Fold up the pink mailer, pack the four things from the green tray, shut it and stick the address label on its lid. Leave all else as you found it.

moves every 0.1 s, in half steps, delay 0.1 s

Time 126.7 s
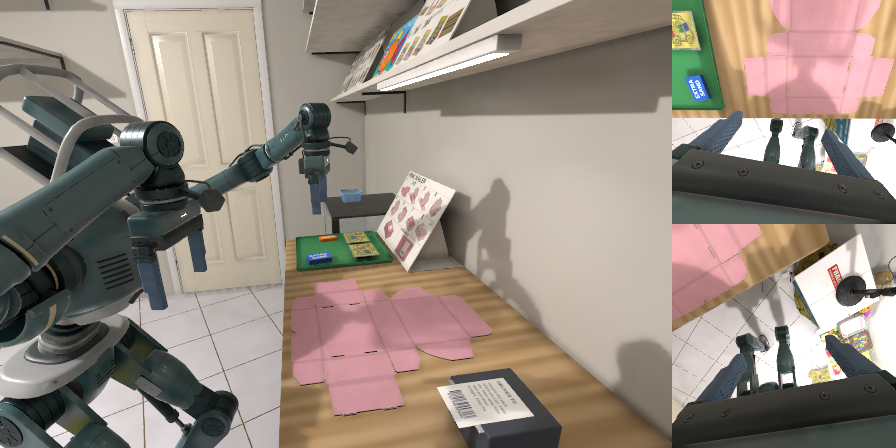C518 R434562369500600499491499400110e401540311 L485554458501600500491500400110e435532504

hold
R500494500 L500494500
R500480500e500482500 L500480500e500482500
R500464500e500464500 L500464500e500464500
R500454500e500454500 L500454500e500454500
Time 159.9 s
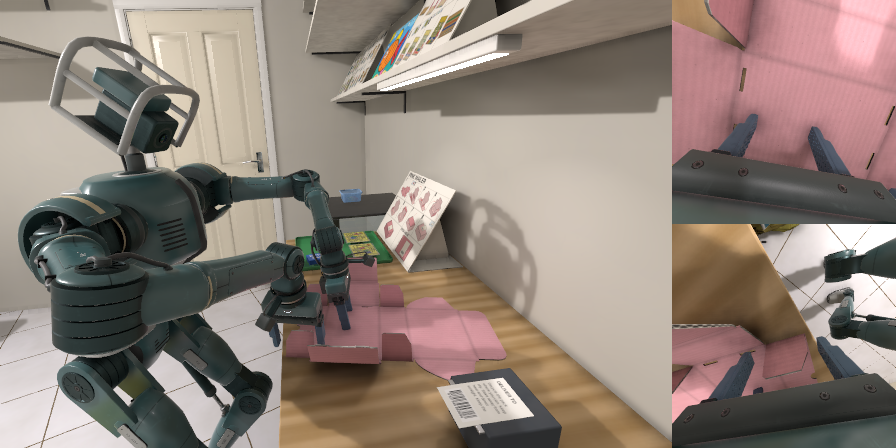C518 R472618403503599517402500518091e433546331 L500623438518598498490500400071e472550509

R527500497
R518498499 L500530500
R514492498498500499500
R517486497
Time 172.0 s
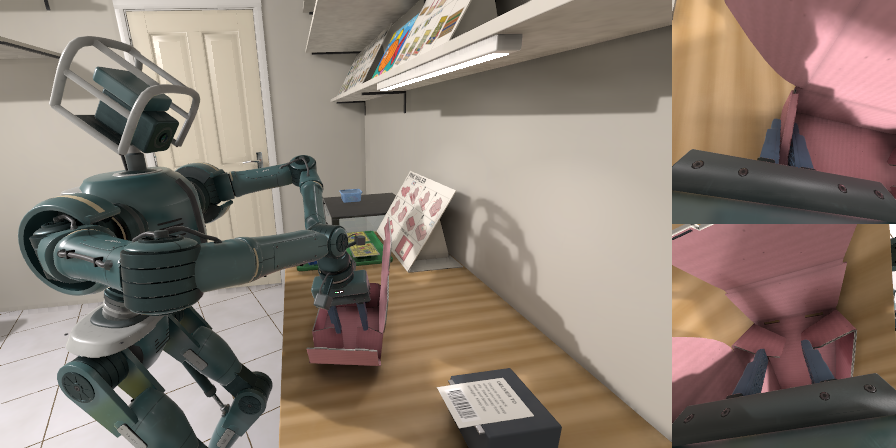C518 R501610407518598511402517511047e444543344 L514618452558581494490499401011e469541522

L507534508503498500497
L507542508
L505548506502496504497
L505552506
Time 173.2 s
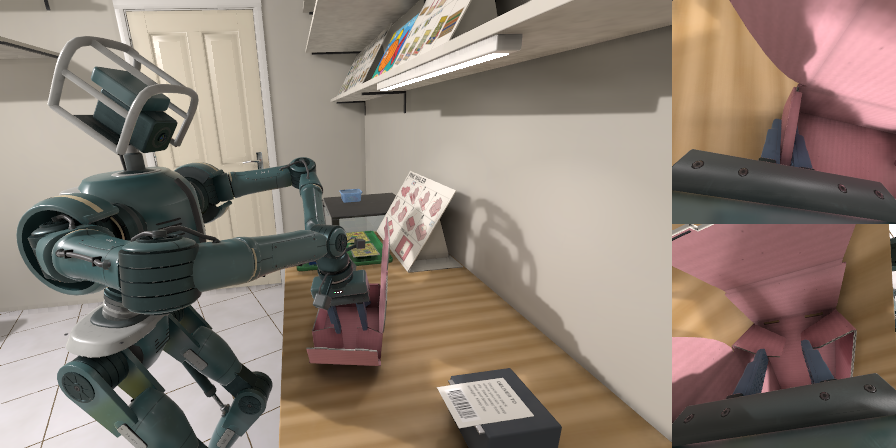C518 R501610407519598511402518511047e444544344 L514620452559580494490500401009e469543522

R492502491 L505544506
R491472486494494508500 L505538506
R491452478496478502497 L505528506
R496442472501462496500 L505520506
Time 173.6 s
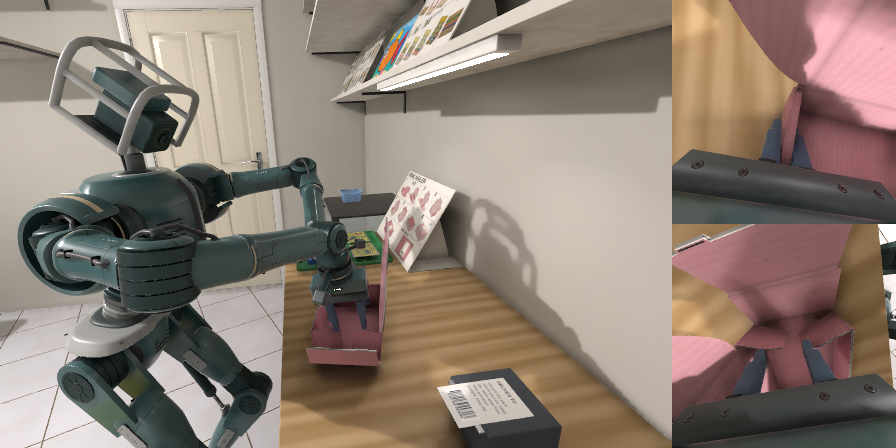C518 R499608405516598510402515509049e443542343 L514620452559580493489500401009e469543522

R496454465502450494495 L505514506
R494466461502442491500 L506508505
R492474457503438490494
R490476456503436490500e461498461
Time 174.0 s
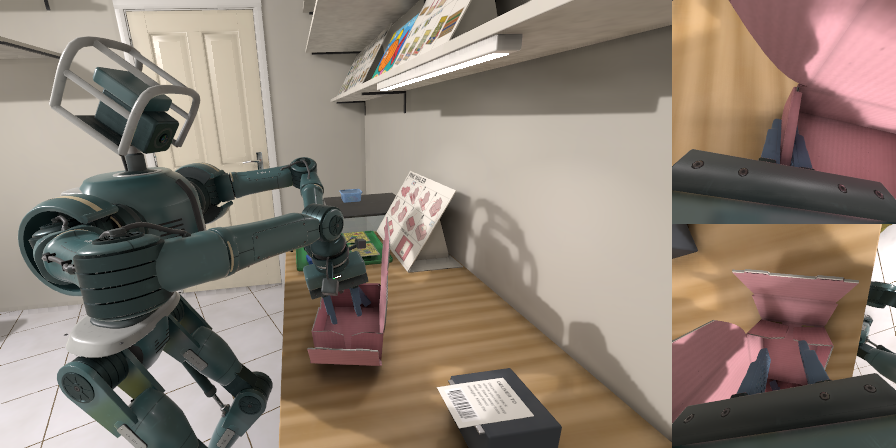C518 R498597398516597516405520475040e436540335 L514620453559581494490500400009e469543522

R490482450504436488496
R493488445505438486500
R495498439508440486496
R496504435508438486500
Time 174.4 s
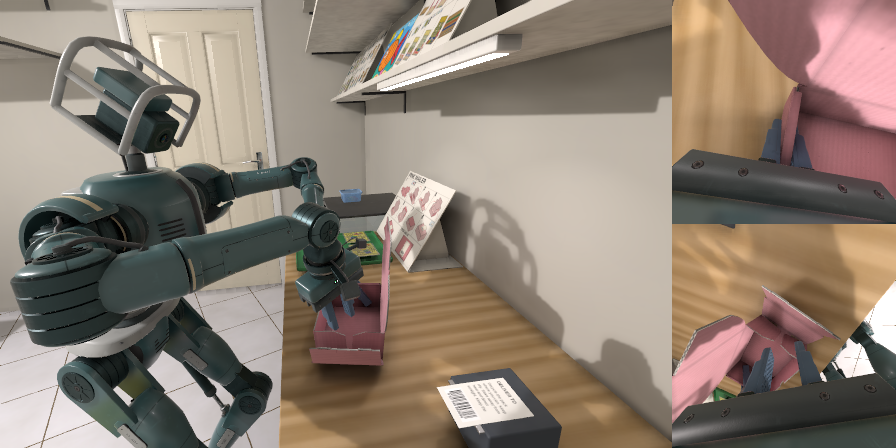C518 R496593387515595527429529436030e428541327 L515620453559581494490500400009e469543522

R496512428511438486496
R497518426513440485500
R498526429517446483497
R498534442520454483494
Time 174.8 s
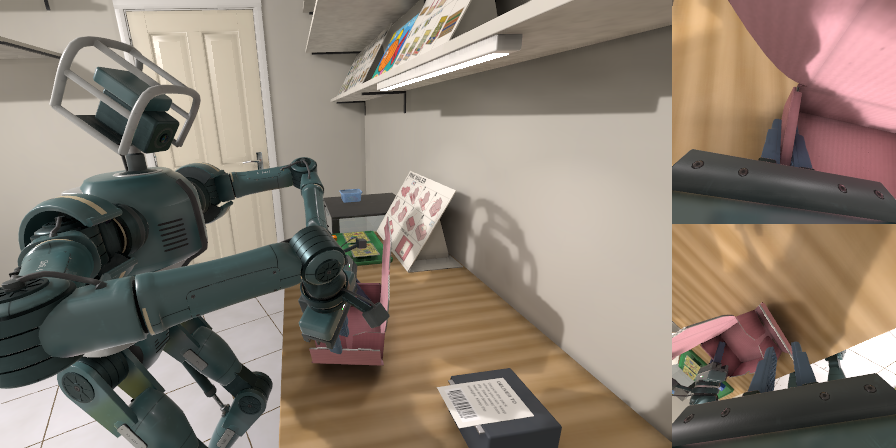C518 R495594372509591541467541415022e420547321 L515620453559581494490500400009e469542522

R501552471527470487496
R503566502533486492500
R505554534528494496500e504534505
R506528552517498497504e511518508
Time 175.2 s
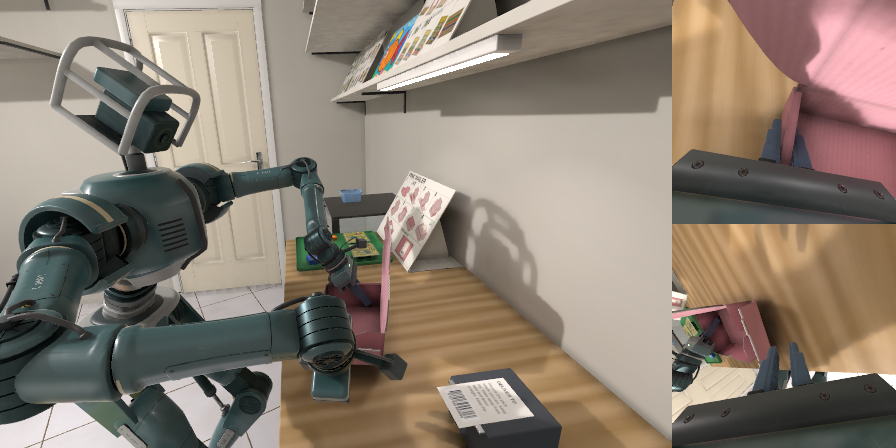C518 R494605365505580560492561421015e417556320 L515620453559581494490500400009e469542522

R506506556508500499500e510508507
R505494551504502501514e512498507
R506484549508502499500e512502507
R505482554514500498518e508508506
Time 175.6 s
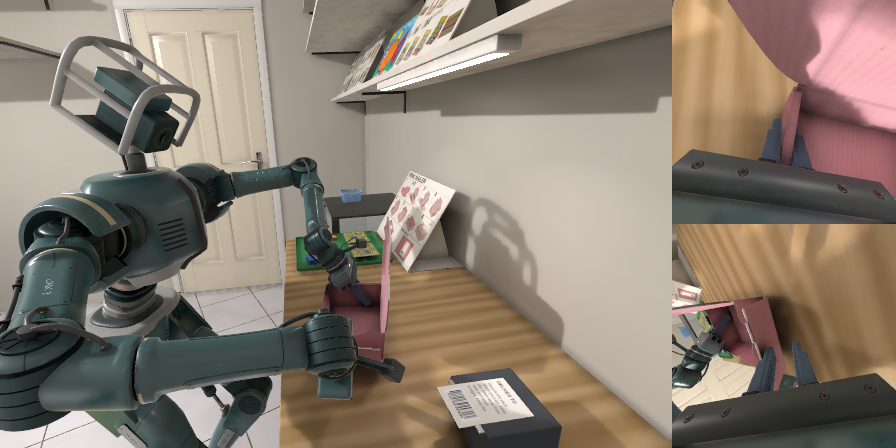C518 R495607377506574567493567426028e420558321 L515620453559581494490500400009e469542522

R504488558518500499500e511512508
R506494562518500499522
R508504563516500499500
R507512565514500498500
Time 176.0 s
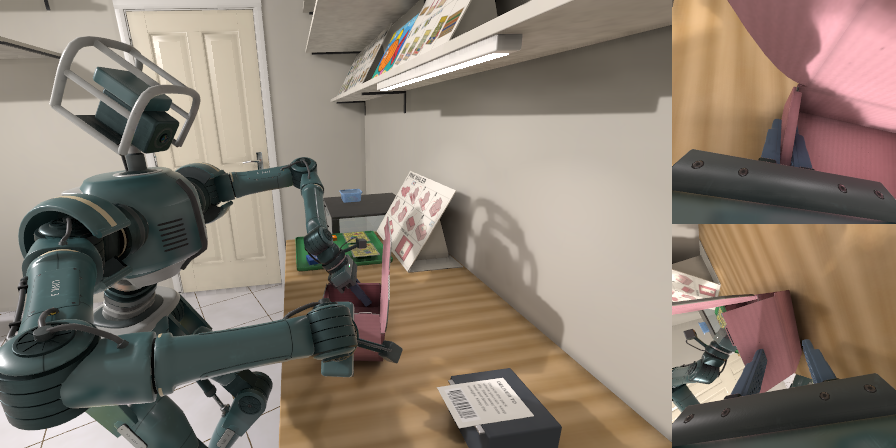C518 R497604389507565575494576435055e422561323 L515620453559581494490500400009e469542522

R506514566508500499500
R506516562497500500497
R502520544472498504500
R501522518446500505497
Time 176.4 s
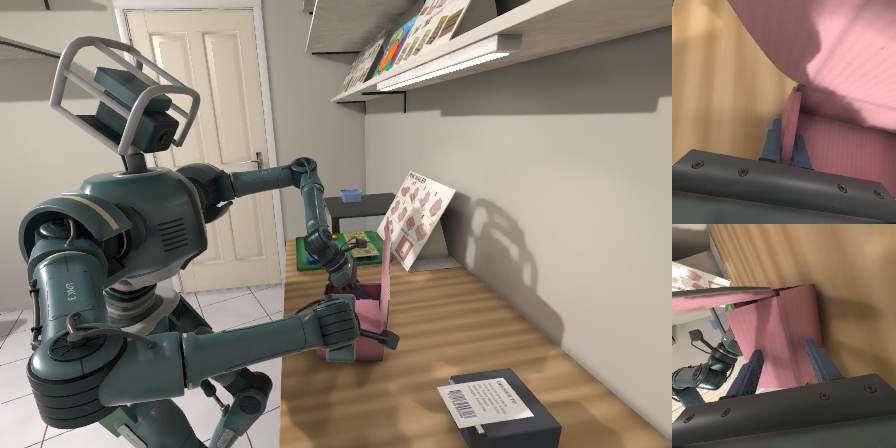C518 R498607403508561579494579439057e427564327 L515620453559581494490500400009e469542522

R504520508436504500500e545426530
R508520503436506492494
R514520501436506485500
R518522496437508481494
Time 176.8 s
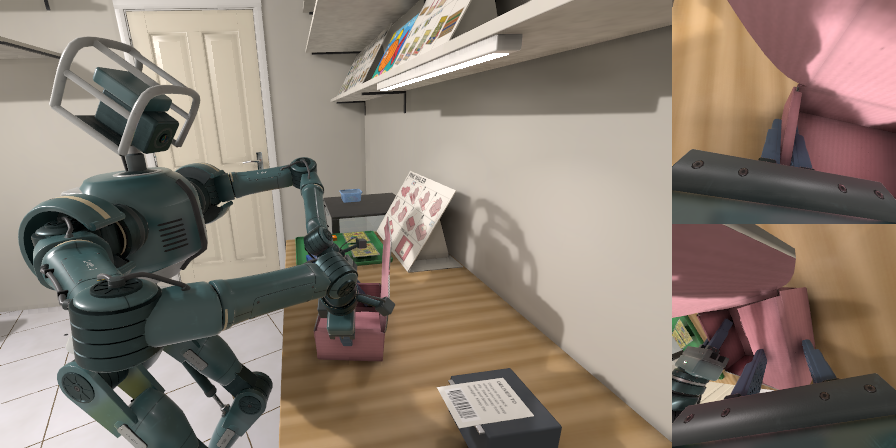C518 R499611406510588546493547412049e436551334 L515620453559581494490500400009e469543522

R519522494446510475500
R520524490457508474494
R521524485469506472500
R522522484477504471494
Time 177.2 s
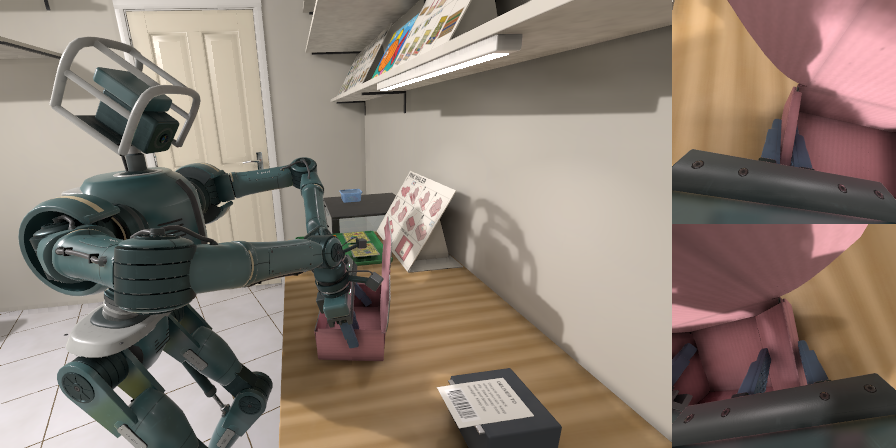C518 R502615404527596507492510401037e443542343 L515620453559581494491500400009e469543522

R521518481487504468500
R520514483492502467494
R517514483496502472500
R517512483497502478494
